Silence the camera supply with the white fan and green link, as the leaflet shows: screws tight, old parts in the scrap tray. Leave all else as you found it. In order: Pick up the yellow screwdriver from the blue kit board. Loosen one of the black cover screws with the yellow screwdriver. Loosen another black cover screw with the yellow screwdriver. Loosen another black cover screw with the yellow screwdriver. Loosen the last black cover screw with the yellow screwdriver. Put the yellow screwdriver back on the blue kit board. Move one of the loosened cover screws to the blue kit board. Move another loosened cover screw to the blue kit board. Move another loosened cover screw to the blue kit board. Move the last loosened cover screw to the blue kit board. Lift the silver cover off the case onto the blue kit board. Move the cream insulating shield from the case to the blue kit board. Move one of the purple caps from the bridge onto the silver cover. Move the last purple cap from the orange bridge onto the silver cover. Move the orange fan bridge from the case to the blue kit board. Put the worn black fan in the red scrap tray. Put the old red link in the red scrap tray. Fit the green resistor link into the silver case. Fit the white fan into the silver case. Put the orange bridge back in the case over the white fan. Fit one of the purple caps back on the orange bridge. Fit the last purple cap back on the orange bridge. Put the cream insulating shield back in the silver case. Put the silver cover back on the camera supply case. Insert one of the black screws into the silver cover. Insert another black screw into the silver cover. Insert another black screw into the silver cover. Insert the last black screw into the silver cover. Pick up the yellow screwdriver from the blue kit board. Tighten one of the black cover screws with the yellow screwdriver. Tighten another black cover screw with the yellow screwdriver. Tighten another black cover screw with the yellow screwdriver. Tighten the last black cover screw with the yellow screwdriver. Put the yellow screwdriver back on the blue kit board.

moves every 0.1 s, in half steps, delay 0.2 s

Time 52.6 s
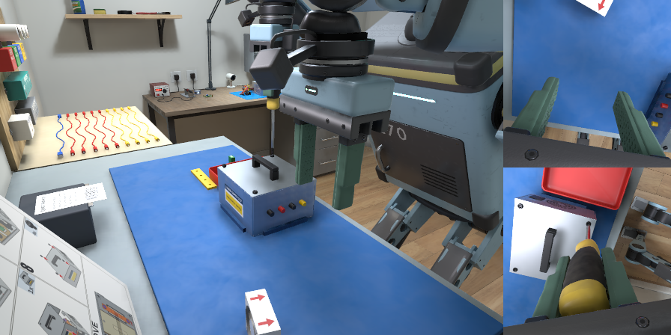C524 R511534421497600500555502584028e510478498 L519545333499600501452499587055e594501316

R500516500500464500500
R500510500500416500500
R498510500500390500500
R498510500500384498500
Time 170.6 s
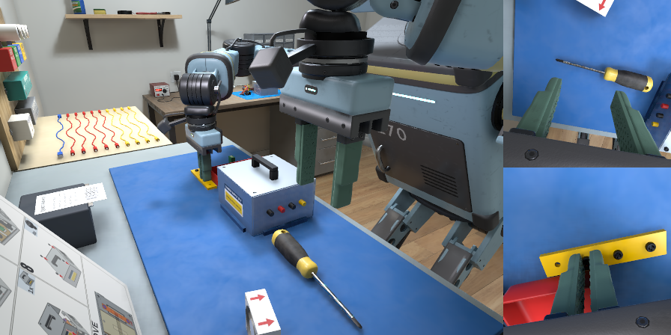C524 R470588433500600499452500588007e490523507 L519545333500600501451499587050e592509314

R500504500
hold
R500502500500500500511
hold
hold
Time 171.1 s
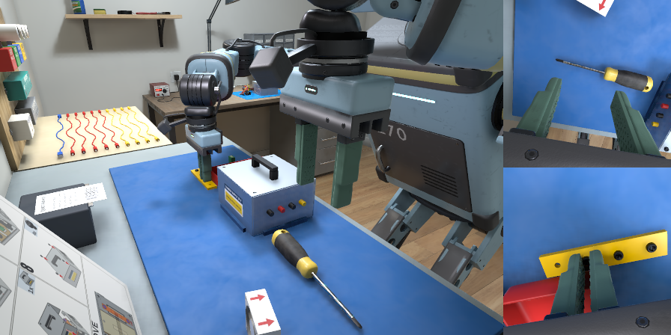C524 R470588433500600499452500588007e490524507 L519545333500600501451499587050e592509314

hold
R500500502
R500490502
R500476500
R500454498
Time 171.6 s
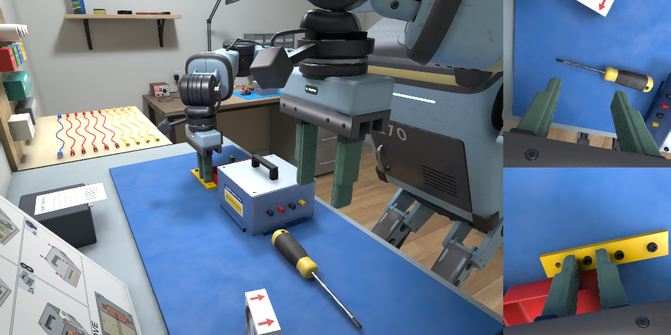C524 R470588433500600499452500588018e490524507 L519545333500600501451499587050e592509314

R505438497500504500500
R521434485500510500500
R539438472500518500500
R558442459500528500500e505458468
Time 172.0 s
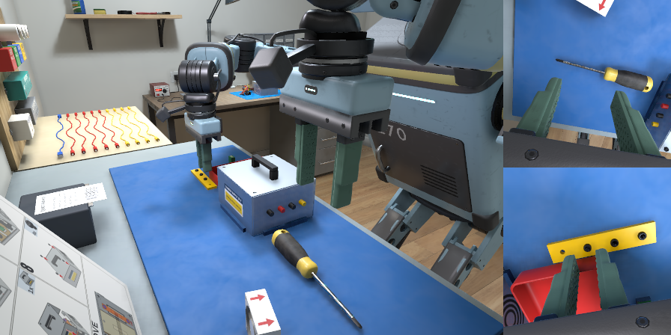C524 R471579433500600499453501588018e491520507 L519545333500600501451499587050e592509314

R571448449502534500500
R581452443502536500500
R583456439500538498500
R586460437498540500500
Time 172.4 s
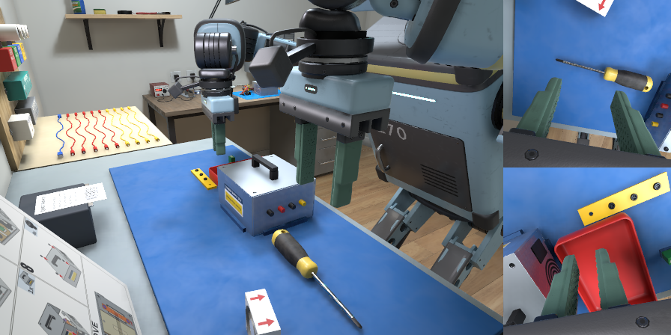C524 R483566424499600499471500596018e492511501 L519545333500600501451499587050e592509314

R588466438500542500500e521456437
R590470436500544500500
R590476436500544498500
R588488438498542498500
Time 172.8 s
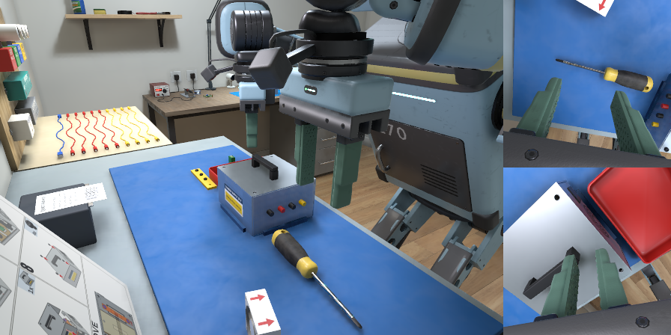C524 R502557411499600500501500600018e495503487 L519545333500600501451499587050e592509314

R583502441498538500500
R567522454500530500500
R546538467500522500500
R521540483
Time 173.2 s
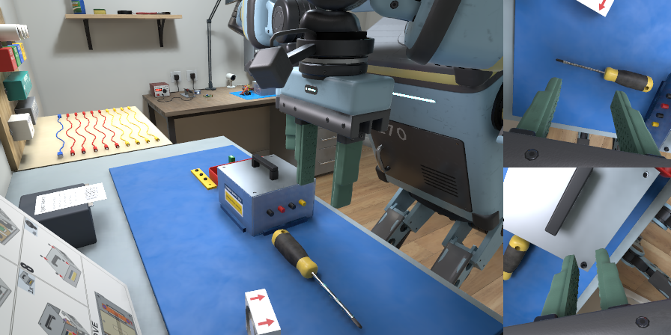C524 R521554397499600499532501595018e501497471 L519545333500600501451499587050e592509314

R507530497500504498500
R500516500
R500506500
hold
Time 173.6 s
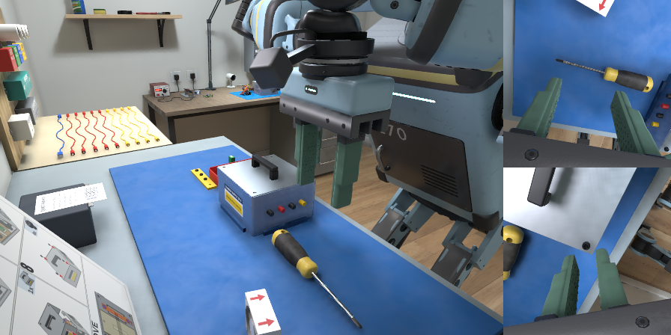C524 R527562392500600500542500591018e503499464 L519545333500600501451499587050e592509314

hold
R493508503
R489516504
R491522505
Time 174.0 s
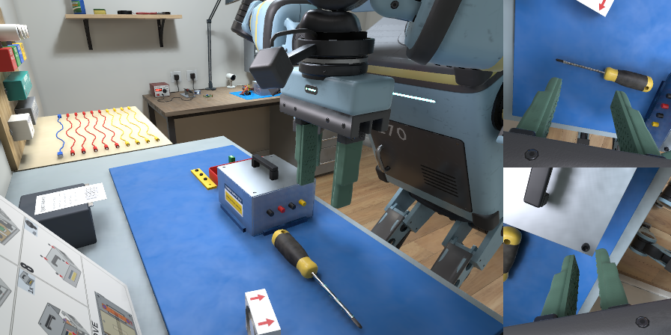C524 R527563392500600500542500591018e503499464 L519545333500600501451499587050e592509314

R498524502
R500520500
R500514500
hold
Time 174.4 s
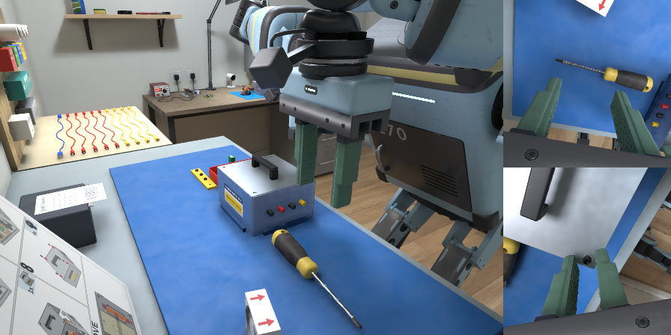C524 R526567393500600500542500591018e501501465 L519545333500600501451499587050e592509314

R500504500
R500504500500500500500
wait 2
R500500500
R500494500500500500481
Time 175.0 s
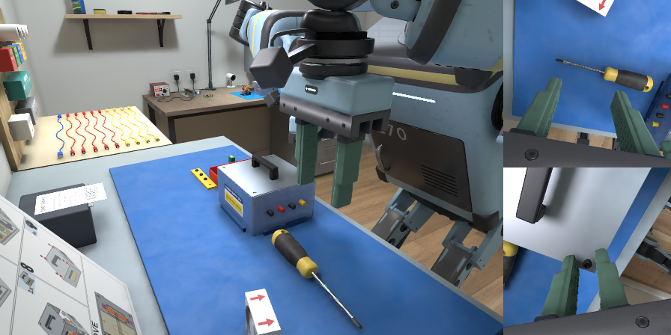C524 R526569393500600500542501591018e501502465 L519545333500600501451499587050e592509314

hold
hold
hold
R500498500500492500500
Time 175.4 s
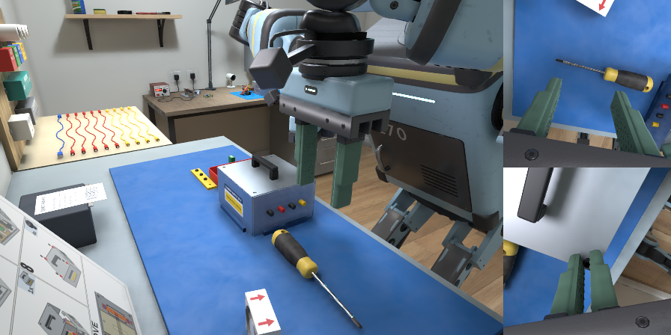C524 R526568393500600500542501591007e501501465 L519545333500600501451499587050e592509314

R500498500500450500500
R500496500500406500500
R500496500500388500500e492520501
R500496500498384500500
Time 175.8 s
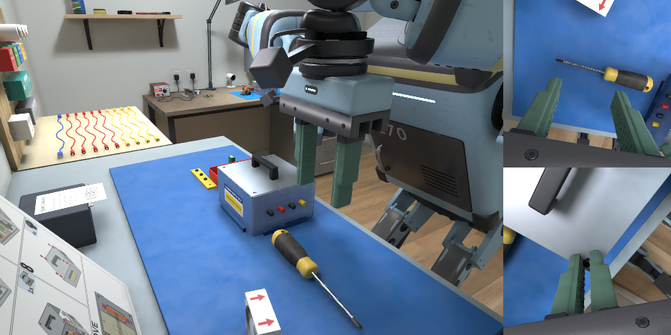C524 R526568393499600500517500599007e501503465 L519545333500600501451499587050e592509314

R500496502498384500500
R500496502500384500500
R500498502500384500500e494518499
R500498502500384500500
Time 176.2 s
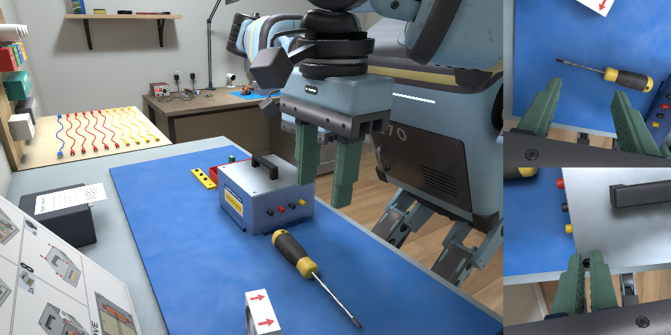C524 R526568393500600499435501576007e499508465 L519545333500600501451499587050e592509314

R497496504500384502500
R497496504500384502500
R497498504500384502500
R497498504502384502500
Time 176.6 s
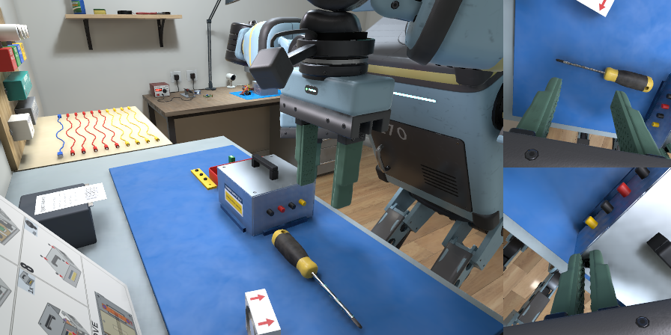C524 R526568393500600499400500497007e497513465 L519545333500600501451499587050e592509314

R495498503502384502500e498512498
R495498503500384502500
R495496503500384502500
R496496501500384502500
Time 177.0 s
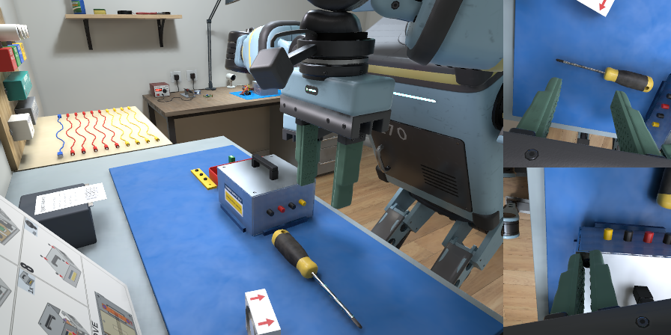C524 R526568393500600499439499421007e496517464 L519545333500600501451499587050e592509314

R496500501502384502500e498508498
R498502500500384502500
R498502500500384502500
R498500500500382500500
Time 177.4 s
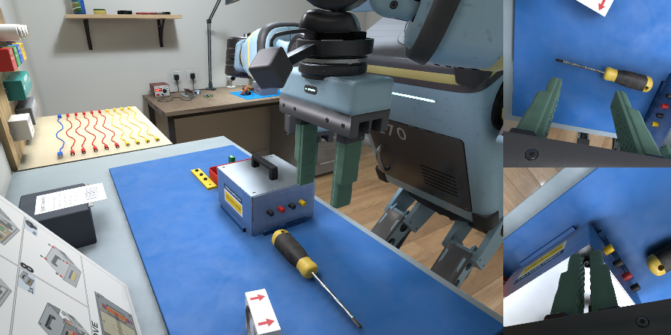C524 R526567393500600499523499403007e496520464 L519545333500600501451499587050e592509314

R498500498500382500500
R498500498500392502500e500504498
R498496498500434502500
R498492498
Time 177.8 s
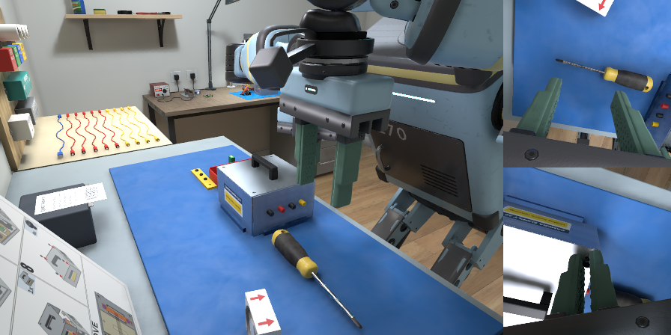C524 R526568393500600500590500456007e496524463 L519545333500600501451499587050e592509314

R500494500500496500500
hold
hold
hold
